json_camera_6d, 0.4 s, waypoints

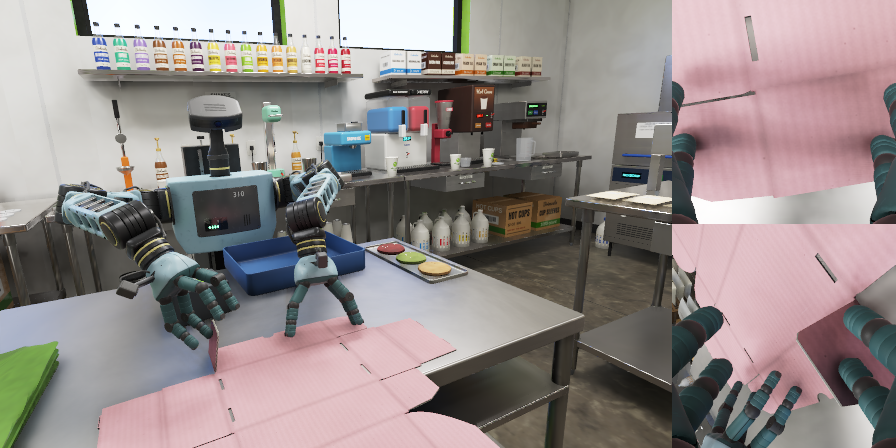R -204 161 644, 68 73 -11, -62 65 45, 69, tips 19 -43 131, 19 43 131, -19 44 131, -19 -43 131. L -24 193 760, 17 96 -23, -96 11 -25, 112, tips 19 66 131, 19 -66 131, -19 -67 131, -19 67 131. Base. Camera 390, -5 -97 -24
{"right": {"position": [-0.204, 0.161, 0.644], "rotation": [-0.401, 0.235, -0.886, -0.617, 0.646, 0.450], "gripper": 0.069, "thumb": [0.019, -0.043, 0.131], "index": [0.019, 0.043, 0.131], "middle": [-0.019, 0.044, 0.131], "ring": [-0.019, -0.043, 0.131]}, "left": {"position": [-0.024, 0.193, 0.760], "rotation": [0.218, -0.266, -0.939, -0.961, 0.106, -0.254], "gripper": 0.112, "thumb": [0.019, 0.066, 0.131], "index": [0.019, -0.066, 0.131], "middle": [-0.019, -0.067, 0.131], "ring": [-0.019, 0.067, 0.131]}, "base": [0.000, 0.000, 0.000]}

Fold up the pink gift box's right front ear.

{"right": {"position": [-0.164, 0.183, 0.668], "rotation": [-0.400, 0.237, -0.885, -0.616, 0.646, 0.451], "gripper": 0.070, "thumb": [0.019, -0.043, 0.131], "index": [0.019, 0.043, 0.132], "middle": [-0.019, 0.042, 0.131], "ring": [-0.019, -0.043, 0.132]}, "left": {"position": [-0.024, 0.202, 0.761], "rotation": [0.224, -0.265, -0.938, -0.960, 0.105, -0.259], "gripper": 0.112, "thumb": [0.019, 0.066, 0.131], "index": [0.019, -0.066, 0.131], "middle": [-0.019, -0.060, 0.134], "ring": [-0.019, 0.062, 0.132]}, "base": [0.000, 0.000, 0.000]}
